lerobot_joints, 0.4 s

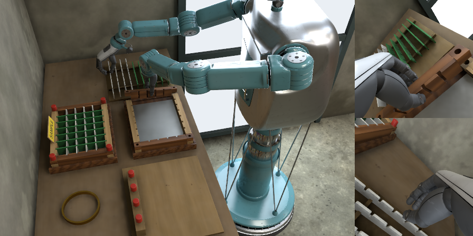R joints 63 20 -31 43 39 -55 -4, 696 -302 71, 0 0 -100, 99 13 0, 12, tips 15 33 124, 21 60 125, 4 60 125. L joints 87 -9 -104 52 99 -47 -26, 503 -133 74, 4 16 -99, -12 98 16, 19, tips 15 -30 124, 21 -64 125, 4 -64 126. Torso joints 319. Base. Camera 507 1091 1065, -7 -72 -69, -100 10 0
{"right_j1.pos": 63.1, "right_j2.pos": 20.5, "right_j3.pos": -30.8, "right_j4.pos": 42.6, "right_j5.pos": 39.0, "right_j6.pos": -55.2, "right_j7.pos": -4.2, "right_grip.pos": 12, "right_thumb_x.pos": 14.8, "right_thumb_y.pos": 33.3, "right_thumb_z.pos": 124.1, "right_index_x.pos": 21.4, "right_index_y.pos": 59.9, "right_index_z.pos": 125.1, "right_middle_x.pos": 4.2, "right_middle_y.pos": 60.3, "right_middle_z.pos": 125.3, "left_j1.pos": 86.7, "left_j2.pos": -9.3, "left_j3.pos": -104.2, "left_j4.pos": 52.3, "left_j5.pos": 98.9, "left_j6.pos": -46.9, "left_j7.pos": -26.2, "left_grip.pos": 20, "left_thumb_x.pos": 14.7, "left_thumb_y.pos": -30.1, "left_thumb_z.pos": 124.2, "left_index_x.pos": 21.4, "left_index_y.pos": -63.6, "left_index_z.pos": 125.3, "left_middle_x.pos": 3.9, "left_middle_y.pos": -64.2, "left_middle_z.pos": 125.6, "t1.pos": 319.0, "forward.pos": 0.0, "left.pos": 0.0, "turn_left.pos": 0.0}

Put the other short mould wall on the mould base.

{"right_j1.pos": 63.1, "right_j2.pos": 20.5, "right_j3.pos": -30.8, "right_j4.pos": 42.7, "right_j5.pos": 39.0, "right_j6.pos": -55.3, "right_j7.pos": -4.2, "right_grip.pos": 13, "right_thumb_x.pos": 14.7, "right_thumb_y.pos": 32.4, "right_thumb_z.pos": 124.4, "right_index_x.pos": 21.5, "right_index_y.pos": 60.1, "right_index_z.pos": 125.2, "right_middle_x.pos": 4.2, "right_middle_y.pos": 60.5, "right_middle_z.pos": 125.4, "left_j1.pos": 83.5, "left_j2.pos": -9.4, "left_j3.pos": -100.0, "left_j4.pos": 50.7, "left_j5.pos": 95.2, "left_j6.pos": -49.1, "left_j7.pos": -27.2, "left_grip.pos": 4, "left_thumb_x.pos": 15.3, "left_thumb_y.pos": -46.1, "left_thumb_z.pos": 119.2, "left_index_x.pos": 20.8, "left_index_y.pos": -53.2, "left_index_z.pos": 122.2, "left_middle_x.pos": 4.1, "left_middle_y.pos": -58.1, "left_middle_z.pos": 123.3, "t1.pos": 318.4, "forward.pos": 0.0, "left.pos": 0.0, "turn_left.pos": 0.0}
